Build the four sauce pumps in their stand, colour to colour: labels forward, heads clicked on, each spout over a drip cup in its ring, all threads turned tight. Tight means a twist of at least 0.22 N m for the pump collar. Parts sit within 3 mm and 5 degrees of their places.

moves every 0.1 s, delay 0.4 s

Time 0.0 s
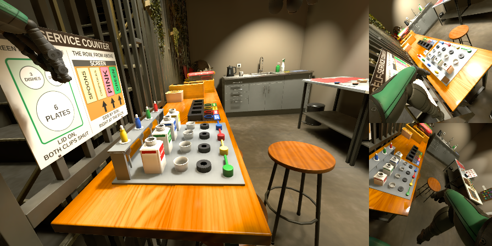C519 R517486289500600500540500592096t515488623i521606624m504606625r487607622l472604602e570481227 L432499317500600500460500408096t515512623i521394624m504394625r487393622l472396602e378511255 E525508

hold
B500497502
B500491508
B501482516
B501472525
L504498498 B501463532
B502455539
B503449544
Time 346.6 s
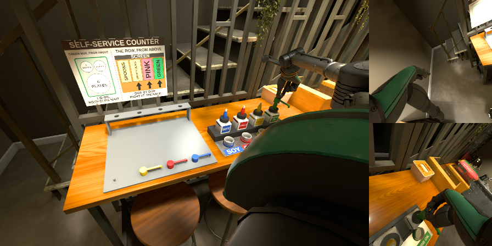C536 R610586427498600502573500568000t516541624i523553625m506555625r490540566l478539560e585533325 L373498219501600500571500430096t515512623i521394624m504394625r487393622l472396602e418502143 E455536

R500505501t497485503i501510503m501506502
R500501501t498486502i501510502
R500498500t501501499i502510502
R500496500t502507498m500503501
R497492498500499500500t501504499i500505500m500505500
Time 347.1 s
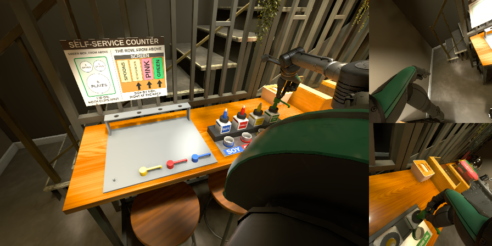C536 R609586426498600501573500568006t514534625i523555625m506556625r490540566l478539560e585532324 L373498219501600500571500430096t515512623i521394624m504394625r487393622l472396602e417502142 E455536

R491488494500496500500t501495499i499505499m499508499
R480488487500493499500t500488500i499508499m500512499
R468493478500490500500m500509499
R459500471500487500500t500493500
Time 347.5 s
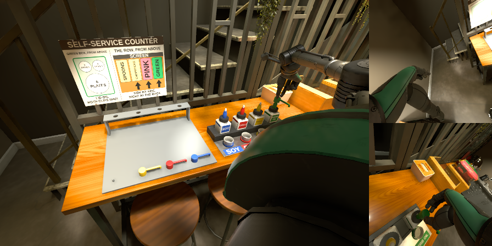C536 R609585425498600500573501569015t515532625i525565627m507561627r490540566l478539560e585532323 L373498219500600500571500430096t515512623i521394624m504394625r487393622l472396602e417502142 E455536

R455505468500485501500
R453509467499485501500
R453510468499485501500
R453511469499485501500e507491482
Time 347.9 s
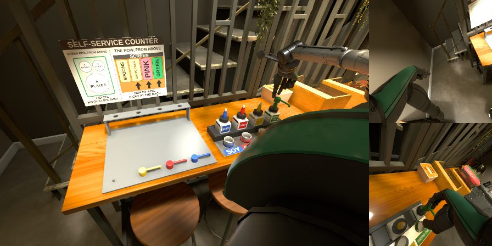C536 R596581417500600501562500578036t515521625i524573626m507573625r490540566l478539560e591520313 L373498219500600500571500430096t515512623i521394624m504394625r487393622l472396602e417502142 E455536

R453511469499485501500
R453512469499485500500
R452512470500485500500
R452512471500485501500
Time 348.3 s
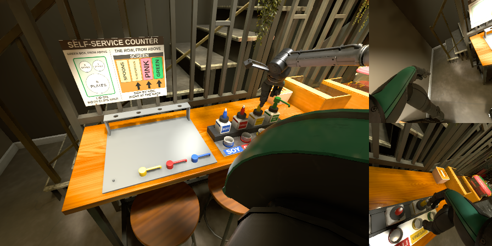C536 R579585405499600500546500589038t515520625i524573626m507573625r490540566l478539560e593513305 L373498219500600500571500430096t515512623i521394624m504394625r487393622l472396602e417502142 E455536

R452512472499485501500
R452512472499486500500
R452512473499486500500
R451512474500485501500
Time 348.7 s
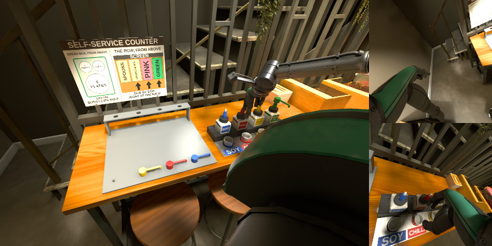C536 R559590391500600500525500597038t515520625i524573626m507573625r490540566l478539560e595511300 L373498219500600500571500430096t515512623i521394624m504394625r487393622l472396602e417502142 E455536

R451512475500485501500
R450512476499485501500
R450511477499485500500
R450511477500486500500
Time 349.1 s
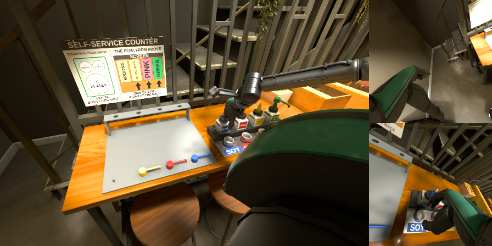C536 R538595379500600499504501600038t515520625i524573626m507573625r490540566l478539560e595511301 L373498219500600500571500430096t515512623i521394624m504394625r487393622l472396602e417502142 E455536

R449512478500486501500
R449512478500485501500
R448512479500485500500
R448512480500486500500
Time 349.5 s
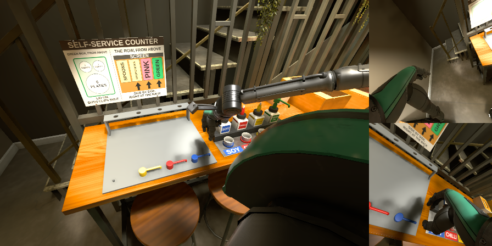C536 R517600369500600499482501598038t515520625i524573626m507573625r490540566l478539560e593517308 L373498219500600500571500430096t515512623i521394624m504394625r487393622l472396602e417502142 E455536

R448512481500486500500
R449512481500485500500
R449513480500485501500
R450514480500486501500
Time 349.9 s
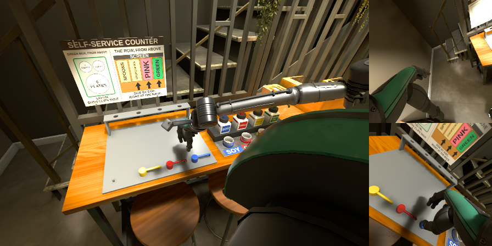C536 R494605359500600499461501592038t515520625i524573626m507573625r490540566l478539560e587530321 L373498219500600500571500430096t515512623i521394624m504394625r487393622l472396602e417502142 E455536

R452514481500487500500e464534514
R461513485500489500500e469526509
R473511490500493501500
R486509494500497501500
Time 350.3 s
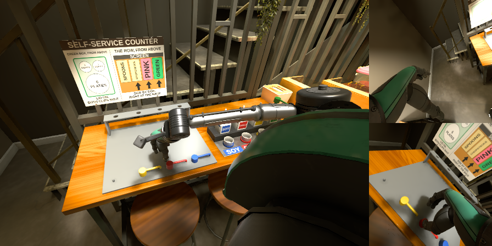C536 R470611349500600499440501580038t515520625i524573626m507573625r490540566l478539560e570553332 L373498219500600500571500430096t515512623i521394624m504394625r487393622l472396602e417502142 E455536

R495504497
hold
hold
hold
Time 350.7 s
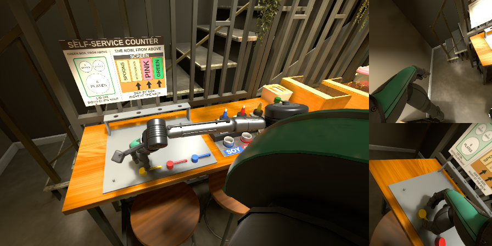C536 R458616345500600499431501573038t515520625i524573626m507573625r490540566l478539560e561561335 L373498219501600500571500430096t515512623i521394624m504394625r487393622l472396602e417502142 E455536

hold
R500506501
R501512501501499500500
R501514500
R501513500t500504500i500495499m500497500
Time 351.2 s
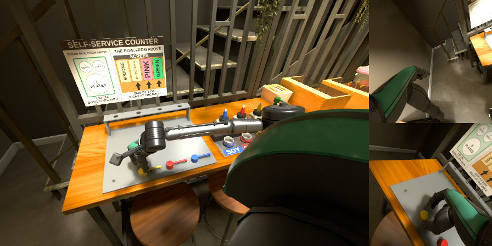C536 R457617344500600499431501573038t515520625i524573626m507573625r490540566l478539560e560562335 L373498219500600500571500430096t515512623i521394624m504394625r487393622l472396602e417502142 E455536

R500512500t500506500i500493499m500495500
R500509499t500506500
R500505500t500505500i500496500m500495500
Rt500505500i500496500m500495500
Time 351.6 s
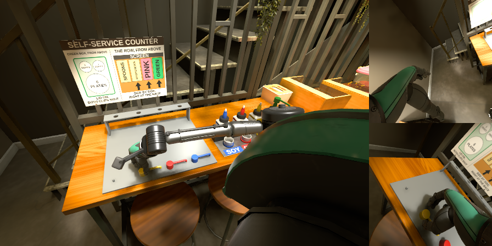C536 R457621345500600500431500572037t515520625i524573626m507573625r490540566l478539560e560564334 L373498219501600500571500430096t515512623i521394624m504394625r487393622l472396602e417502142 E455536

Rt500505500i500496500m500495500
Rt500501500i499500500m500499500
Rt501509497i499497499m500497498r500500499l501500499
Rt502517495i499493498m499493497r500500497l501500497
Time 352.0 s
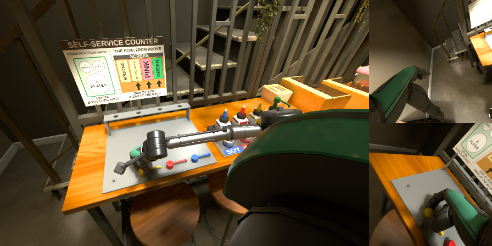C536 R457625345500600500431500572025t515527625i524566625m507568625r490540566l478539560e560565334 L373498219501600500571500430096t515512623i521394624m504394625r487393622l472396602e417502142 E455536

R500499500t502522492i499490497m499490496
R500495500r500500497l501500497
R500490500i498489496m500490496r500500497l501500497
R503484502500502501500t501520494
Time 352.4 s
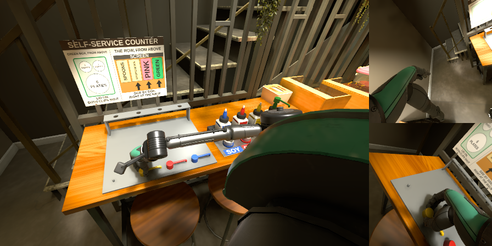C536 R457625345500600500431500572022t515528625i524565625m507566625r490540566l479539560e560565334 L373498219501600500571500430096t515512623i521394624m504394625r487393622l472396602e417502142 E455536

R509479504500504500500i498489497r500500497l500500498
R523479510500508500500r500501497l500500498
R535482515500512500500
R544485518500514500500t502520493r500501498l500501498
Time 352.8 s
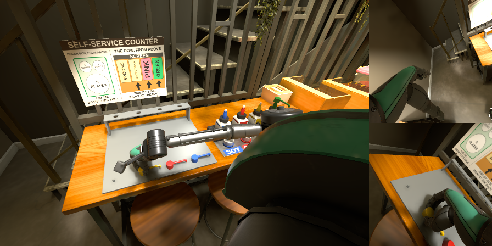C536 R457623345500600500431500572020t515530624i524565625m506565625r490540562l479539556e560564334 L373498219501600500571500430096t515512623i521394624m504394625r487393622l472396602e417502142 E455536

R547485520500516500500
R548486521499516500500
R547486521499516500500r500501499l500501499
R547487521500516500500
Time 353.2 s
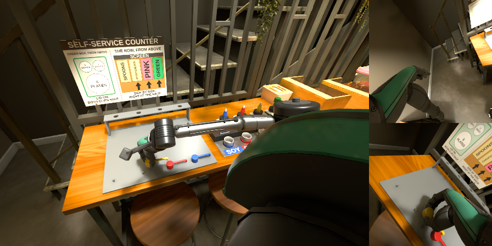C536 R466614349499600500439500580020t515530624i524565625m506565625r490540559l479539553e567557333 L373498219501600500571500430096t515512623i521394624m504394625r487393622l472396602e417502142 E455536

R548488522500516500500
R548488521500516500500r499501499l500501500e520468476
R548487521500516500500
R548488521500516500500
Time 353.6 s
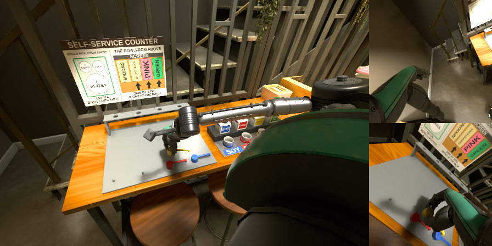C536 R486608357498600499460500592020t515530624i524565625m506565625r490541557l479540552e580540327 L373498219501600500571500430096t515512623i521394624m504394625r487393622l472396602e417502142 E455536

R548488522500516499500
R548488523500516499500
R548488523500516500500
R547488523500516500500
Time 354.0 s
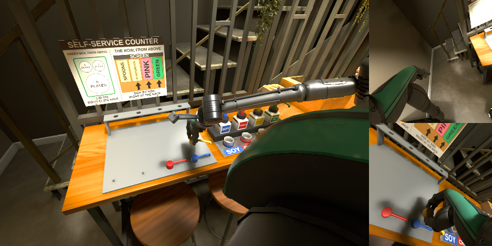C536 R509602368498600500486500599020t515530624i524565625m506565625r490542556l478542551e590522314 L373498219501600500571500430096t515512623i521394624m504394625r487393622l472396602e417502142 E455536

R547488524500516500500
R546488525500516500500
R546488525500516500500
R545488526500516499500
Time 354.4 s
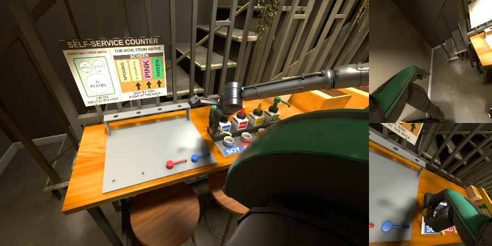C536 R528598377498600500507500600020t515530624i524565625m506565625r490542556l478542551e593516308 L373498219501600500571500430096t515512623i521394624m504394625r487393622l472396602e417502142 E455536

R545488528500516499500
R543488530500516500500
R542488531501516500500
R540488533501516499500
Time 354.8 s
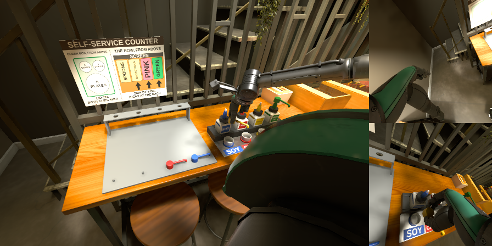C536 R547593387497600501530500595020t515530624i524565625m506565625r490542556l478542551e594513303 L373498219501600500571500430096t515512623i521394624m504394625r487393622l472396602e417502142 E455536

R539489534501516499500
R537492533500515500500
R534494530500513500500
R525498523501509499500
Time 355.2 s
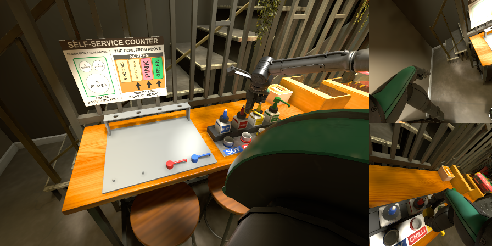C536 R566588400497600501552501585020t515530624i524565625m506565625r490542556l478542551e593514306 L373498219501600500571500430096t515512623i521394624m504394625r487393622l472396602e417502142 E455536

R516502514501505499500
R508502507501502499500
R502501502
hold
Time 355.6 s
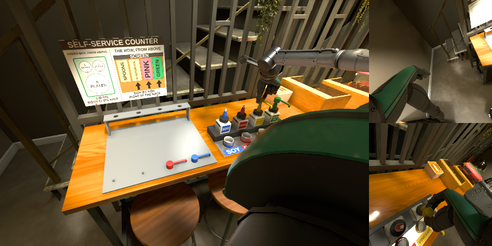C536 R582584414497600501569501572020t515530624i524565625m506565625r490542556l478542551e590521314 L373498219501600500571500430096t515512623i521394624m504394625r487393622l472396602e417502142 E455536

hold
hold
hold
hold
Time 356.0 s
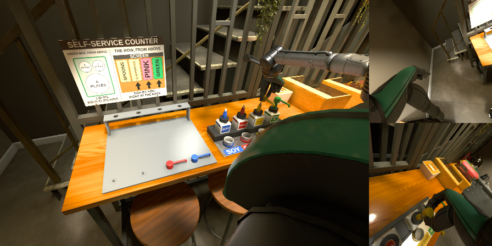C536 R587585418498600502573500569020t515530624i524565625m506565625r490542556l478542551e589524317 L373498219500600500571500430096t515512623i521394624m504394625r487393622l472396602e417502142 E455536

R499499501
Rt502519494i498488496r500501500
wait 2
R499503499499500501500
R499507499499499502500
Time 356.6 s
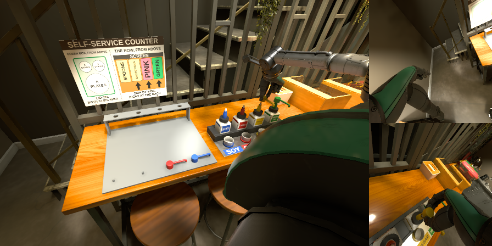C536 R586585418498600503573500569020t515530624i524565625m506565625r490542556l478542551e589524317 L373498219501600500571500430096t515512623i521394624m504394625r487393622l472396602e417502142 E455536

R499507499
R500505500
R500504500499500500500
R500504500
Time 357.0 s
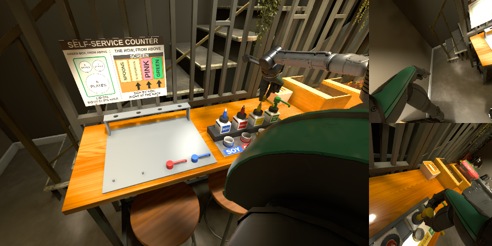C536 R586585418497600502573500569020t515530624i524564625m506565625r490543556l478542551e589524317 L373498219501600500571500430096t515512623i521394624m504394625r487393622l472396602e417502142 E455536

R500505500
R500507500
R500508501
R500509501
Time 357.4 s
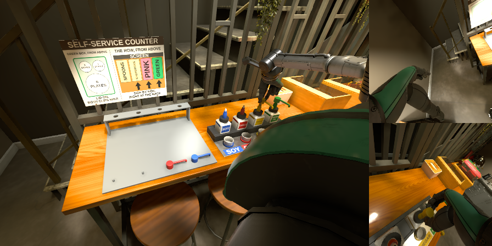C536 R586588418496600501572502569020t515530624i524564625m506565625r490543556l478542551e588525317 L373498219501600500571500430096t515512623i521394624m504394625r487393622l472396602e417502142 E455536

hold
R500508500
hold
hold
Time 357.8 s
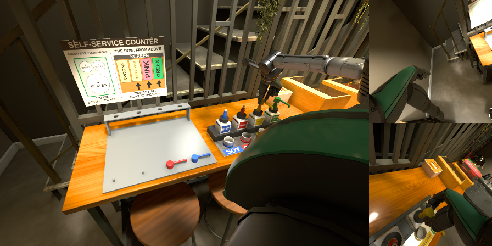C536 R586589419496600501572502569020t515530624i524564625m506565625r490543556l478542551e588525318 L373498219501600500571500430096t515512623i521394624m504394625r487393622l472396602e417502142 E455536

R500504501
R500502500t502516495i499492497m500493498
R500502500t501505499i499497500m500498500
Rt500499500i500501500m500501500
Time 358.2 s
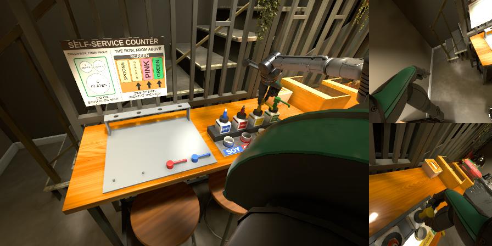C536 R586589419496600502572502569020t515529624i524564625m506564624r490543556l478542551e588525318 L373498219501600500571500430096t515512623i521394624m504394625r487393622l472396602e417502142 E455536

R500502500t500499500i500501500
Rt500499500i500502500m500502500
Rt500498500i500502500m500502500
Rt500498500i500502500m500502500
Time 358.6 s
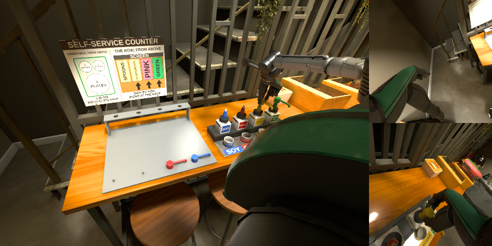C536 R586589418496600501572502569021t515528624i524565625m506565625r490543556l478542551e588525318 L373498219501600500571500430096t515512623i521394624m504394625r487393622l472396602e417502142 E455536

hold
R500498500t500498500r500498504l500500502
R500491500500500499500i500501500r500499504l501498505
R500485500r500497505l500499503
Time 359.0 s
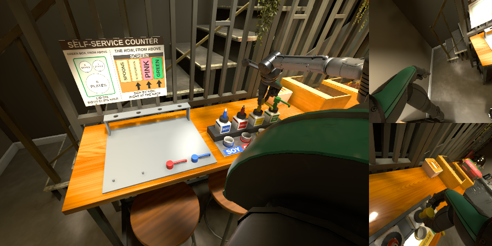C536 R586590418496600501572502569025t514527624i524567625m506567625r490543556l478542551e588525318 L373498219501600500571500430096t515512623i521394624m504394625r487393622l472396602e417502142 E455536

R500484500500500498500r500499506l501498505
R500487500t501502500i500499500m500499501r500499505l501499505
Rt501506499i499498500m500499500l501499503
R500499500t501502500i500499500m500499500l500500502
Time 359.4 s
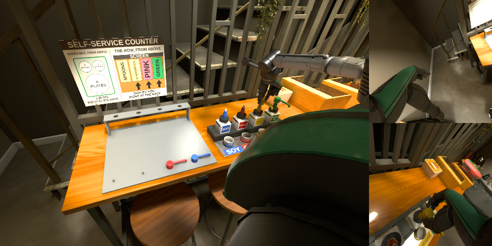C536 R586588418497600501572502569029t514524624i524568625m506568625r490541560l478540555e588525318 L373498219501600500571500430096t515512623i521394624m504394625r487393622l472396602e417502142 E455536

R500502500t501506499i499498500m500497499l501500500
Rt500500501i500499500m500499500l500500501
Rt500503500i500496500m500496500
Rt499503501
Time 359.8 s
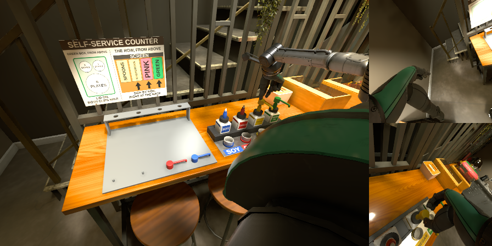C536 R586583418499600501572501569025t515527624i524567625m506568625r490540566l479539559e588524317 L373498219501600500571500430096t515512623i521394624m504394625r487393622l472396602e417502142 E455536

Rt500504500i500496500m500496500
Rt500504500i500496500m500496500
Rt500505500i500496501m500496501
Ri500496500m500496500
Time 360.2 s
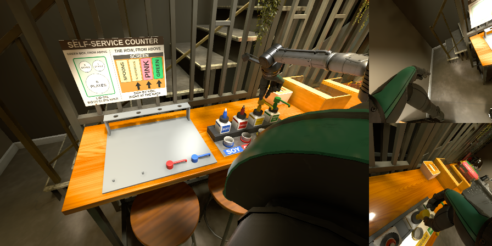C536 R586584418498600501572501569020t515530624i524565625m506565625r490540566l479539560e588524317 L373498219501600500571500430096t515512623i521394624m504394625r487393622l472396602e417502142 E455536

Rt500502500m500498500
Rt501508497i499495498m500496498r500500499l500500499
Rt500501500i500498500m500498500r500500501
R500501500t500505498i500498499m500498499r500501500
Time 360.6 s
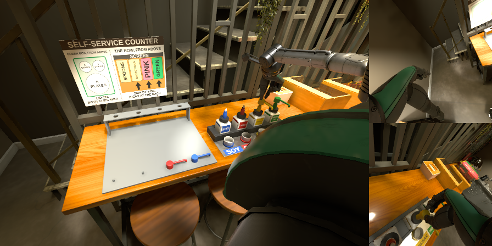C536 R586584418498600501572501569009t515535625i524560626m506560625r490540566l478539560e588524317 L373498219501600500571500430096t515512623i521394624m504394625r487393622l472396602e417502142 E455536

R500504500t501510496i499496498m500496498r500501498l501501498
R500508500t499498501i500500501m500500501r500500501l501500500
R500509500t500501500i500499500m500499500r500499500
R500511500t500497501i500501501m500501501r500500498l500500498
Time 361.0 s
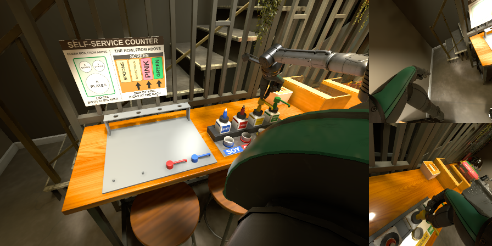C536 R586584418498600501572501569001t516540624i523556625m506556625r490540566l478539559e588524317 L373498219501600500571500430096t515512623i521394624m504394625r487393622l472396602e417502142 E455536

R500516500t500505498i500498499m500497499
R500518501t501511496i499494498m500494498r500500497
R500519501t501512496r500500497l501501498
R500517501t501511496l501501498
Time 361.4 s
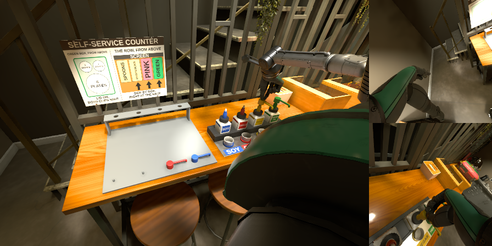C536 R587585419498600502572500569000t516544622i523554624m506554624r490540566l479539559e589524318 L373498219501600500571500430096t515512623i521394624m504394625r487393622l472396602e417502142 E455536

Rt501508497i499496499m499497499r500500497l501501498
Rt500505498i499497499m499498499r500501497l500500498
Rt500502500i500498500m500499500l500500498
Rt500500501i500499500m500501500r500501498l500500498
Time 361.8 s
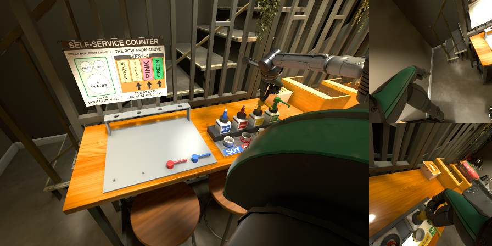C536 R587586419498600503572499569000t516545622i523553624m506552623r490540561l479540555e589525319 L373498219501600500571500430096t515512623i521394624m504394625r487393622l472396602e417502143 E455536

R500514500t500499501m500501501l500501499
R499509500t499497501i500500501m500501501r500501500
R499504501m500501501l500500501
R499500500t499495501i500502500m500502501r500500502l500500502
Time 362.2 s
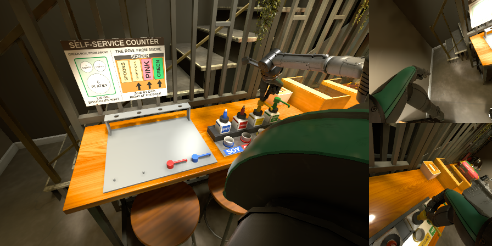C536 R587586420498600503572499569000t516546622i523553624m506552623r490541558l479541553e589525319 L373498219501600500571500430096t515512623i521394624m504394625r487393622l472396602e417502143 E455536

R499497500t500493501i501504500m500504501r500499506l501498505
R499495499r500500505l500499503
R497492497500498500500t500492501i500506501m500506501r500500504
R494488494500495500500t500489500i500510500m500510500l500500502
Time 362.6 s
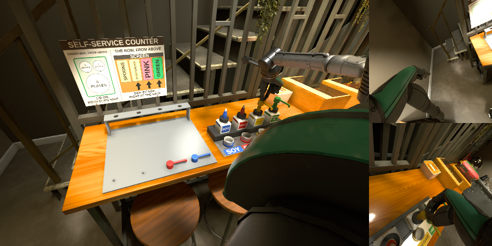C536 R586586419499600501572500569000t515543623i523553625m506554624r490542558l478541553e588525318 L373498219501600500571500430096t515512623i521394624m504394625r487393622l472396602e417502142 E455536

R486489487500491500500t500485500i500514500m500514500r500500502
R475495478500487500500t500487500i500512500m500512500r500499502
R466502470499484500500l500500501
R462507467499483500500
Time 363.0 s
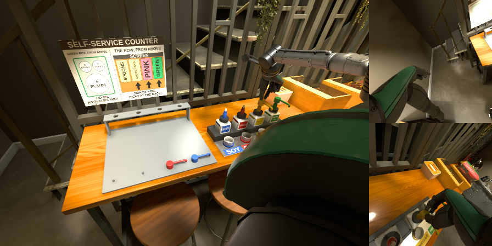C536 R585584417498600501570501571009t515535624i524559625m506560626r490541564l478540556e589524317 L373498219501600500571500430096t515512623i521394624m504394625r487393622l472396602e417502142 E455536

R460511466500482500500
R460514466500481501500l500499501
R461515467499481501500e506496485
R461515468499482500500
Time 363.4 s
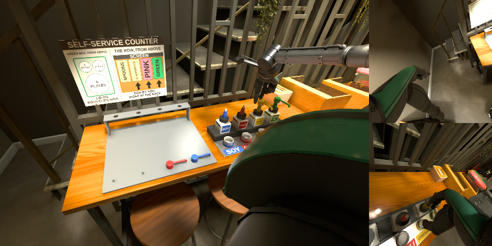C536 R574582407499600500555500584037t515521624i524573625m506573625r490540566l478540558e592517310 L373498219500600500571500430096t515512623i521394624m504394625r487393622l472396602e417502142 E455536

R459515470499482500500l501500500
R458515471499481501500
R458515472499481501500
R458515473500482500500
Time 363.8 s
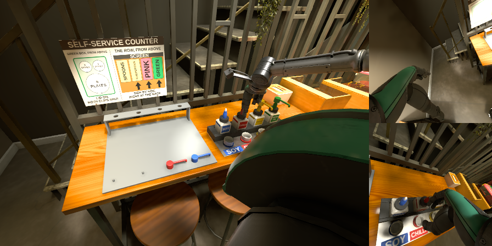C536 R557588393499600500530500595038t515520624i524573625m506573626r490540566l478539559e595512302 L373498219501600500571500430096t515512623i521394624m504394625r487393622l472396602e417502142 E455536

R457515474500482500500
R456515475500481501500
R454516477499481501500
R454516478499482500500
